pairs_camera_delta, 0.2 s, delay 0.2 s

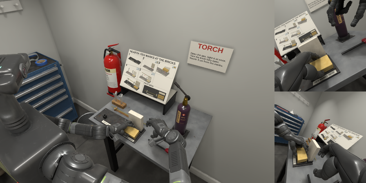R 74 218 891, -27 48 83, -26 -87 42, 47, tips 15 16 125, 23 78 126, 6 78 126, -10 41 66, -21 39 59. L -57 269 1014, 40 64 66, -56 74 -38, 50, tips 13 -39 125, 22 -105 124, 3 -103 125, -10 -40 66, -21 -39 60. Base. Camera 867, -2 -79 -61

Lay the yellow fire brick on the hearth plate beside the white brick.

R: position x=+0 y=+0 z=+0 grip=-1 thumb thumb_x=+0 thumb_y=+0 thumb_z=+0 middle middle_x=+0 middle_y=+0 middle_z=+0 ring ring_x=+0 ring_y=+0 ring_z=+0 little little_x=+0 little_y=+0 little_z=+0 | L: position x=+0 y=+4 z=+2 rotation rx=-2.2 ry=+1.0 rz=-0.8 grip=-15 thumb thumb_x=+1 thumb_y=-29 thumb_z=-13 index index_x=-1 index_y=+8 index_z=+2 middle middle_x=+2 middle_y=+21 middle_z=+0 little little_x=+0 little_y=+0 little_z=+0 | base forward=+0 left=+0 turn_left=+0.0
